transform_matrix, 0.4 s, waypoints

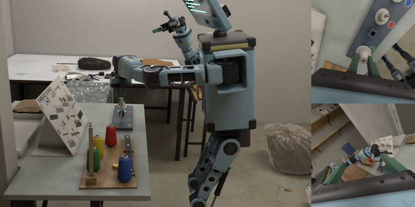R 325 -306 510, 48 87 -13, 77 -49 -41, 110. L 520 -7 143, -5 11 -99, -91 -42 0, 25. Base. Camera 268 1682 724, 3 -94 -33, -100 -5 5
right matrix: 0.420 0.772 0.477 0.325 -0.093 -0.486 0.869 -0.306 0.903 -0.409 -0.132 0.510; gripper: 0.110
left matrix: 0.417 -0.907 -0.055 0.520 -0.900 -0.420 0.113 -0.007 -0.126 0.002 -0.992 0.143; gripper: 0.025
base: 0.000 0.000 0.000

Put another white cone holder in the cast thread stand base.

right matrix: 0.420 0.772 0.477 0.325 -0.094 -0.486 0.869 -0.306 0.903 -0.410 -0.132 0.510
left matrix: 0.414 -0.907 -0.069 0.517 -0.896 -0.420 0.146 -0.005 -0.161 0.002 -0.987 0.108; gripper: 0.000
